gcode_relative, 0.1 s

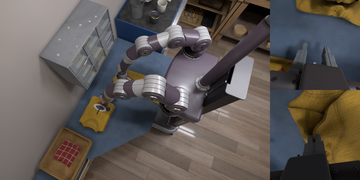R 443 56 814, 1 0 -100, 2 -100 0, 4. L 449 198 839, 3 -37 -93, -100 -8 1, 36. Base. Camera 164 445 1957, 13 -30 -94, -91 -41 0

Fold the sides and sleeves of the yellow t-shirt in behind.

T1 G91 G1 X0.4 Y-0.4 Z1.3 A0.0 B0.0 C0.0 S6.0
